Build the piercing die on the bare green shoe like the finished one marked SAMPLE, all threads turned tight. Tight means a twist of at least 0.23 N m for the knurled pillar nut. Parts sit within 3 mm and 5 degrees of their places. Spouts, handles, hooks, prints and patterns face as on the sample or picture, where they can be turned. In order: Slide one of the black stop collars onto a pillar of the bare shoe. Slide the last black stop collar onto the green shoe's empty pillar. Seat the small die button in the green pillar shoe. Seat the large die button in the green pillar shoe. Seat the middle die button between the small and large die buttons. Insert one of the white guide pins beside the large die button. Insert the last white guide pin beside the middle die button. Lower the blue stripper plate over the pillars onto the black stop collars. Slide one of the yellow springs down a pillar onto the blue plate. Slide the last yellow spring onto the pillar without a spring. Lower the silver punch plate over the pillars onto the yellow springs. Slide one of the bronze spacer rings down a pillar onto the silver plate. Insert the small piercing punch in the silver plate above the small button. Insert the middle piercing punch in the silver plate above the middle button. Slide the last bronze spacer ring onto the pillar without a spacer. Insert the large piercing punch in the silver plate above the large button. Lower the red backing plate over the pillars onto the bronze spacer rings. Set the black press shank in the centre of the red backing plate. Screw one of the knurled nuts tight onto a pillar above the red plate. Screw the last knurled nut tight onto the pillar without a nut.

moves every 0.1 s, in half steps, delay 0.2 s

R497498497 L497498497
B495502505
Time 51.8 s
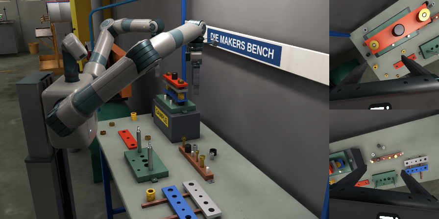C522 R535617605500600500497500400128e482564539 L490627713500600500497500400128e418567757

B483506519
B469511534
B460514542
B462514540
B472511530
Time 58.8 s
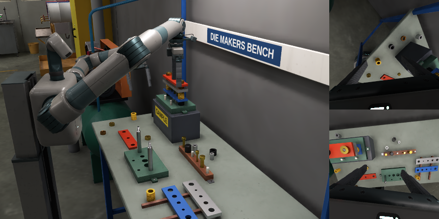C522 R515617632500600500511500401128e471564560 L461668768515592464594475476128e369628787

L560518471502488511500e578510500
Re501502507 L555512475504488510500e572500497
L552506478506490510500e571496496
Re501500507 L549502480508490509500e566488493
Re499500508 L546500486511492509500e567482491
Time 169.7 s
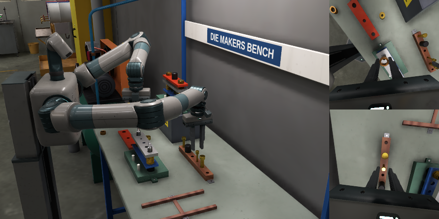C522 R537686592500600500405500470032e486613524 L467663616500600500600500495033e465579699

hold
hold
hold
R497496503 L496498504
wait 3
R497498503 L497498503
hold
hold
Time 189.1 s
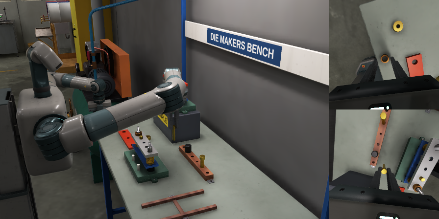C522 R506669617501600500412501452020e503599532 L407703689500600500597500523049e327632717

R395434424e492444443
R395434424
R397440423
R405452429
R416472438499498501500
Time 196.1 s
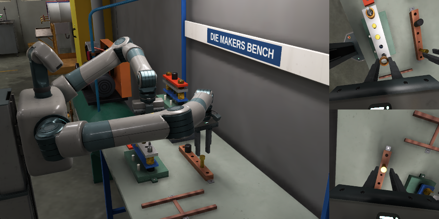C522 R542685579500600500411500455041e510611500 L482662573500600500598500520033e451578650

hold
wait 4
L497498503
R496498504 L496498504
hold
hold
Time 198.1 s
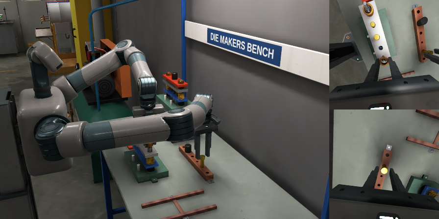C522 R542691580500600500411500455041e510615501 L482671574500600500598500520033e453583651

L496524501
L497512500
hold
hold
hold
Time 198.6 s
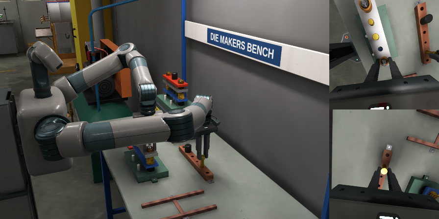C522 R542692580500600500411500455024e510615501 L482677574500600500598500520033e455586651

hold
hold
L497500503500500500510
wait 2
L497498500
R497492500 L497492500
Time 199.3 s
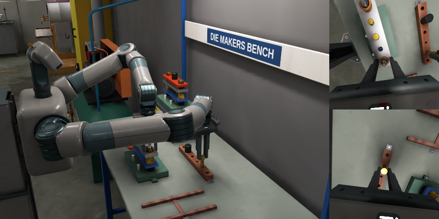C522 R541692580500600500411500455024e510615501 L482677574500600500598500520043e455586651

R497482500 L497480500
R497466500 L495460510
R496446501 L489436523e473466524
R484434503 L477430550499498499532
R466428504 L464442583500496500500
R439430506 L454466611500494500500
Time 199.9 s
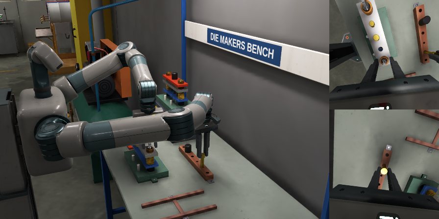C522 R541687580500600500411500455024e510611501 L482671576500600500598500520043e451581654

R413430508 L450492627500492500500
R392432508e488450489 L447510633500492500500e426510619
R379432508 L445518634501492501500e422518617
R373434508 L444520633501492501500e415522615
R371436508 L444522633501492501500e411530611
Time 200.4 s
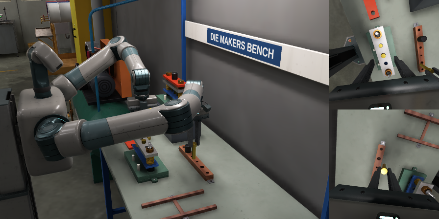C522 R527673581501600500411501455024e508602498 L473666598501600499597499524075e437580677

R371436508 L445522634501492501500e404534606
R371436508 L447522633501492501500e399538603
R371438508 L447522633e392540598
R371438508499502501500 L445522631500494500500e385544591
R375448507 L445522631501492499500
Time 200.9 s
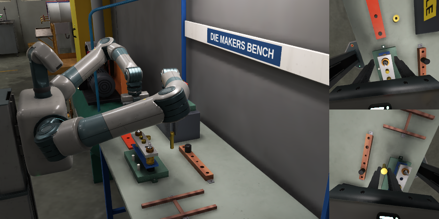C522 R504661583501600500411501455024e505593498 L464671623500600499596500529075e421585695

R388464506 L445522631503492500500
R413488505 L447528630503492500500
R448508501 L450540625501492501500e384564560
R473518500 L455564609e401566548
R490516498 L464590586501494501500e430568535
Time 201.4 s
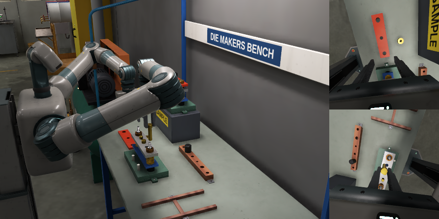C522 R481653585501600500410501456024e501584502 L453675650501600499594499534075e396595712

R497510497 L474606558e462564523
R499504496 L484610530e491556514
L492596512e507544507
L497572503e514532504
L499548499e513520502
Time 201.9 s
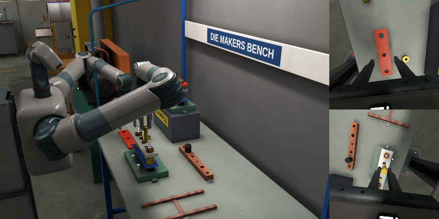C522 R478656585500600499410500456024e502585504 L447695667500600499593501537075e383610720

L499526499
hold
hold
L499500496
hold
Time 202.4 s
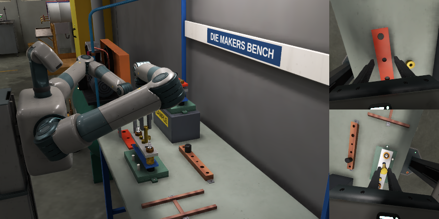C522 R478656585500600499410500456024e502585504 L446704668500600500593500537075e384613720

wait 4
R499498496
R500498494 L500496494
hold
hold
R499498496
hold
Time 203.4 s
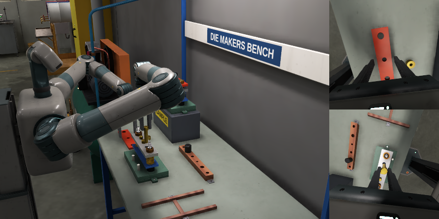C522 R478656585500600499410500456024e502585503 L447704667500600500593500537075e384613720

L499498499
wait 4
R499508499 L499510499
R499520499 L499520499
R499528499 L499530499
R499530499 L499530499
R497530497 L500522497
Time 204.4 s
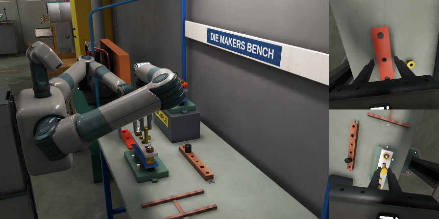C522 R478658584500600499410500456024e502586504 L447706667500600500593500537075e385614720

R497532497 L500512497500500500460
R499542496e508522503 L500502497500500500460
R499552496e511528504 L499498499500500500460
R499560496e511530506 L499498499501500499490
R497560497 L499498499501500499490
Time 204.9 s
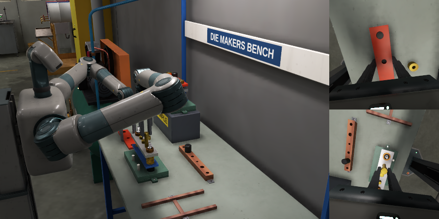C522 R478665585500600499410500456024e504590504 L447709667500600500593500537060e386616720

R497552497 L499498499501500499490
R497542497
R497526497
hold
hold
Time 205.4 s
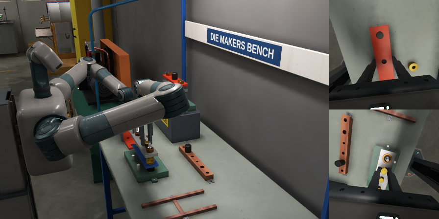C522 R478676584500600499410500456024e506596506 L447709667500600500593500537060e386616720

hold
R499500496500500500510 L499486499
R500498497 L499470499
R500488497 L500436497
R501472499 L500400494e482452497
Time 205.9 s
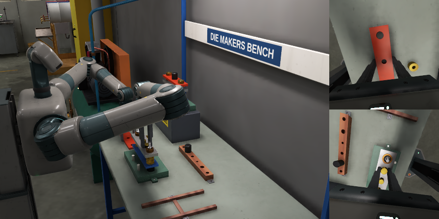C522 R478677584500600499410500456034e506596506 L447709668500600500593500537060e385615720

R514448506 L499364496e481444493
R533434519500498500515 L499346496e476436491
R564448542 L499340496500500500500e478436490
R590480559 L502342490e490436485
R608514570500498500500 L510352469e511432479
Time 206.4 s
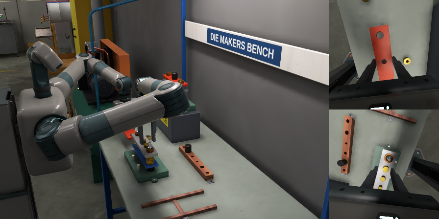C522 R482670587500600499410500455049e505592506 L447688667500600500593500537060e381605719

R616536574501498499500 L523366442e540424470
R617546572 L535394407e575422458
R617552572 L544424381501502499500e601422445
R616554574503498497500 L549452366e616428435
R613556573 L551470361499504499500e621436425
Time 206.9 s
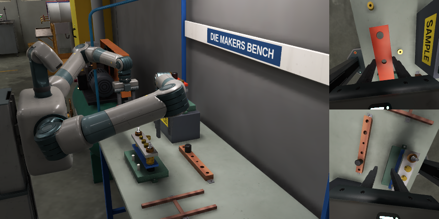C522 R503673601499600499411499454049e506600518 L450663658500600500593500538060e389591713

R602558567500496497500 L553478357e624444417
R587560556 L551482356e623452410
R559554539 L551482356500502500500e622456402
R534548520 L553482354e618462395
R514534506 L554482353e613468389
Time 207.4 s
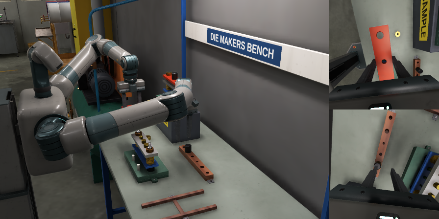C522 R523684614499600499412498453049e506609531 L460659634500600500593500536060e409581700

R504520499503500497500 L553486354499502499500e603476387
L549496366e593486394
L542506385499502499500e581496404
R497498500 L530518420e561508433
L517524453e541516461
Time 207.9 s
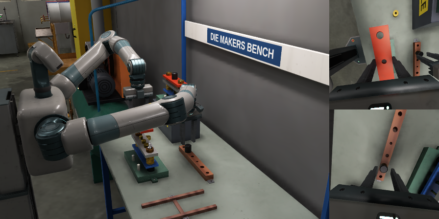C522 R528691617500600500412500453049e506614535 L471658603500600500594500535060e434573674

L507522481e521516484
L500512494e510512496
Le506508500
hold
hold
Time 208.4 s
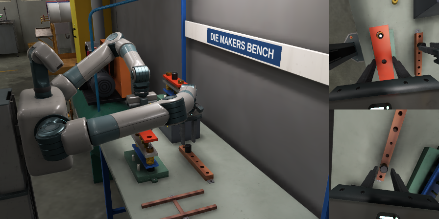C522 R528691617500600500412500453049e506614535 L474663595500600500594500535060e439575669

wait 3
L497492500
R497496500
hold
L497492500
hold
R496498498
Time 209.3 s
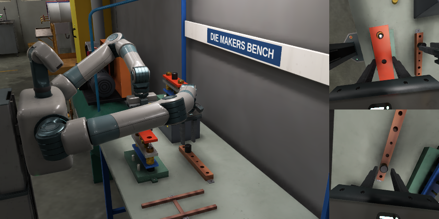C522 R528691617500600500412500453049e506614535 L475664595500600500594500535060e439576670

hold
R496500498 L496492498
R497506500 L496502498
R497516500 L497514497500502500500
R497528500 L497532497e514520498
R499536499 L497544497e519526497
R499536499 L497540497e516524497
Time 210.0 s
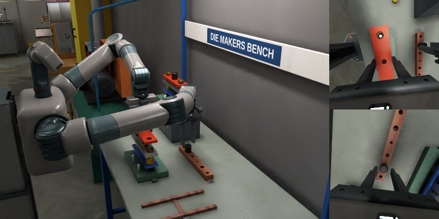C522 R527692617500600500412500453049e506614535 L474666595500600500594500534060e440576670

R499530499 L497528497e511518498
R496520498 Le507510499
R496508498 L496500498
hold
hold
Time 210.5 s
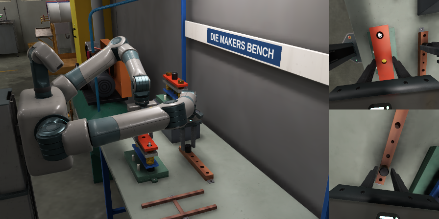C522 R528699617500600500412500453049e506618535 L474673595500600500594500534060e442580669

R499498499500500500460
R499498499500500500460
R499496499500500500467
hold
hold
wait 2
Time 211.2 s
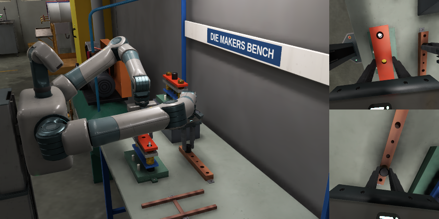C522 R528699617500600500412500453033e506619536 L474674595500600500594500534060e442580669

L497500500500500500510
L496500498500500500509
R496498498
hold
L499498499
L499488499
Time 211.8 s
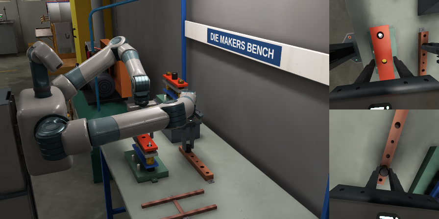C522 R528699617500600500412500453033e506619536 L474674595500600500594500534069e442580669

L499472499
L499444499
R499496499 L496422504499500499480
R499486499 L487422530501492499500e454464527
R497470500 L474442561500484500500e439472552
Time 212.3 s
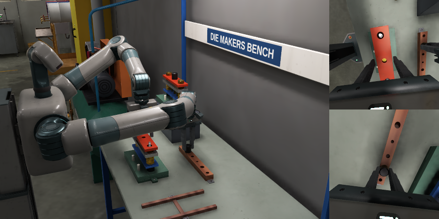C522 R528699617500600500412500453033e506619536 L474669595500600500594500534069e440577670

R493440498 L460476594500476500500
R485414495 L451506613500470500500
R464394487 L446526623500468500500
R445386477 L444536627501466501500e413532598
R420394464 L446538626501466501500e409534594
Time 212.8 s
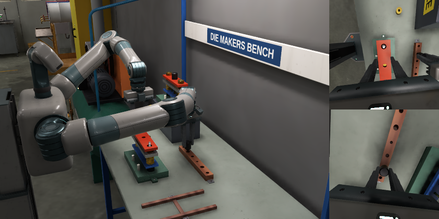C522 R526690617500600500412500453033e506612534 L468661610501600499588500547049e426575685

R402406456499502501500 L444538624501466501500e404538591
R387418451 L444538624503466500500e398546590
R381428448 L446538626503466500500e394550583
R380432446 L446538626501466501500e390558578
R377434446 L446538626500466500500e385558570
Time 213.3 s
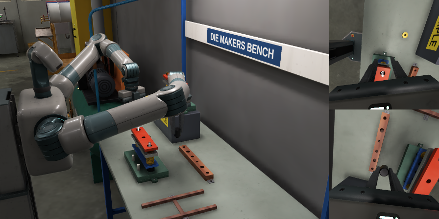C522 R509671610501600500411501454033e505598524 L458669636500600499575500566049e405583704

R379434445499502501500 L446538626501468501500
R377438446 L446538626503468500500
R385450449e483450475 L446538626503466500500
R401468454e486462481 L447538624503466500500
R428494467e492482491 L444538624501466501500e383588534
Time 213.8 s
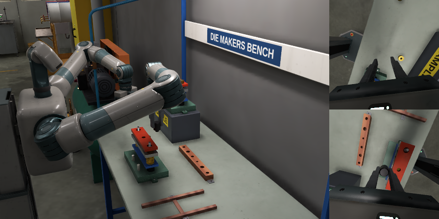C522 R485658600501600500411501454033e502587516 L447677662500600499558500582049e380596717

R459514481e500500497 L440538622501466501500
R484520491 L436538621501466501500
R493514495 L432538619503466500500
L426536616503466500500
L424536613503466500500
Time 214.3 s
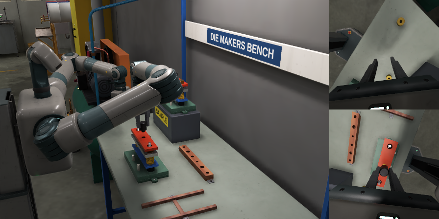C522 R474658595500600499411500454033e501585515 L436686688500600499536501593049e356614722

L424536613503466500500
L425538612501468501500
R500498497 L435542598501472501500
L447546579501476501500
L466546549
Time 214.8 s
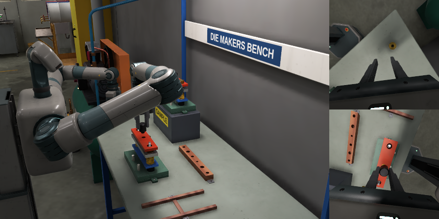C522 R474659595500600499411500454033e501585515 L421694711500600499514501599049e335628720

L482540524503492500500
L491528508
L496516501
L499506499
hold
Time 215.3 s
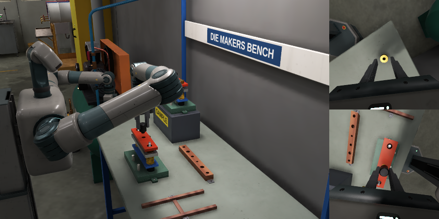C522 R474659595500600499411500454033e501585515 L416702720500600500505500600049e331631719

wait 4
R499498496 L499496496
hold
hold
hold
L500498497
hold
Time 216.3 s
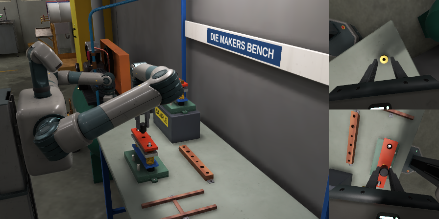C522 R474659595500600499411500454033e501585515 L416703720500600500505500600049e331631719

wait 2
R500508497 L500504497
R500520497 L500510497
R500528497 L500520497
R500530497 L500528497
R499528499 L499528499
R499528499 L497522497
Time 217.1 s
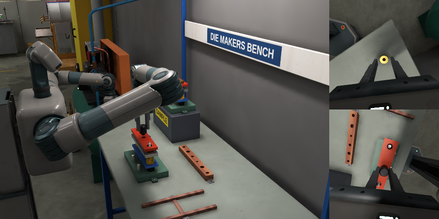C522 R474662595500600499411500454033e502587515 L416705720500600500505500600049e331631719

R497526497 L497512497
R499524496 L497506497
R499520496
hold
hold
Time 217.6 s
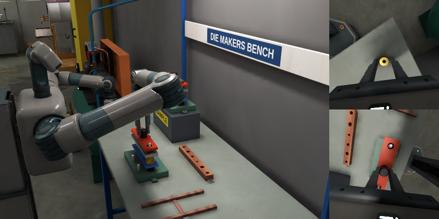C522 R474667595501600499411500454033e503590516 L416709720500600500505500600049e332631719

L501498499500500500460
L501498499500500500460
L500496497500500500467
hold
hold
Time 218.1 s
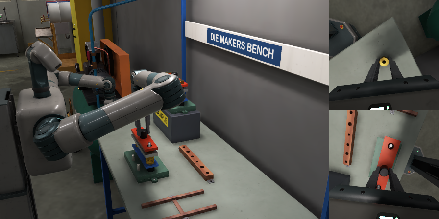C522 R474667595500600500411500454033e503590516 L416709719500600500505500600033e332631719

hold
R499506496500502500500 L502486496
R499502496500502500510 L503472492500496500500
R499500496 L514456471500488500500
L524442446500478500500
L538434416500466500500
R497494497 L547434397500456500500
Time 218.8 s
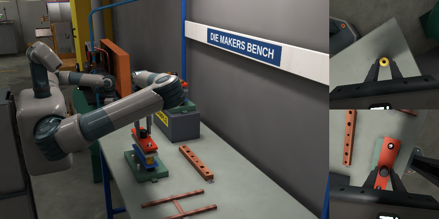C522 R475668595500600499411500455043e503590516 L418704716500600500500500600033e333630720

R499486499 L554436383500452500500
R499474499 L558440379500448500500
R500458497 L557442377500448500500
R506444498 L557442375499446499500
R524442497 L557442375499446499500e618436500
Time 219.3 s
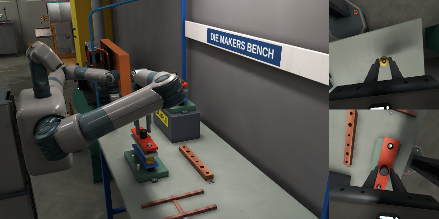C522 R474665595500600499411500455043e503589516 L428693697500600501471499596033e345623722

R547448496 L557442375497446500500e624428492
R578458492 L557442375497448500500e629424482
R604466491 L560442375497448500500e633424473
R621468492 L560442375500446500500e632422465
R631470491 L559442373500446500500e633420454
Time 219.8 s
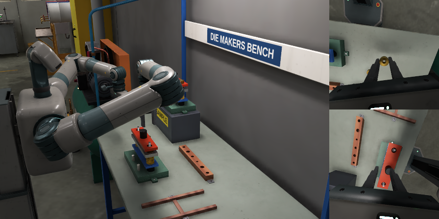C522 R485654595500600500411500455043e502586511 L441680669500600500435500576033e374607721

R632470490 L557442375500446500500e629420444
R632470490 L557442375499446499500e623420434
R632468490 L558442376499446499500e618422428
R631470491 L558442376499448499500e613424419
R624472492 L558444376499448499500e607426410
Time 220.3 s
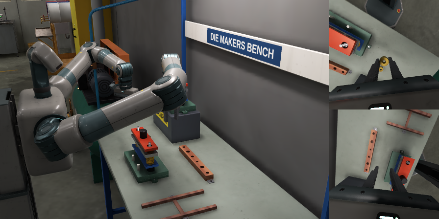C522 R512648593499600499411499455043e503589509 L453669645500600501412500547033e400590709

R608476492 L557448377499448499500e599434407
R583480494 L552458384499452499500e589442408
R554484495 L544476399499458499500e577458418
R530490498 L530498431500470500500e557480441
L516516461e539500468
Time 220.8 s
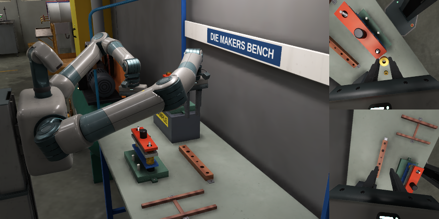C522 R533644592499600500411499455043e503590513 L464660621500600500401500514033e419576691

L505520485e522510489
L502516496e511508498
hold
hold
hold
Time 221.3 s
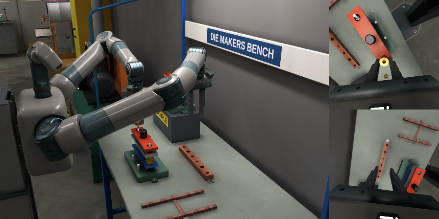C522 R535643592500600499411500455043e503590514 L467663616500600500400500507033e424576686

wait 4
R497498500 L496498498
hold
R496498501 L496498501
L497498500
R497498500
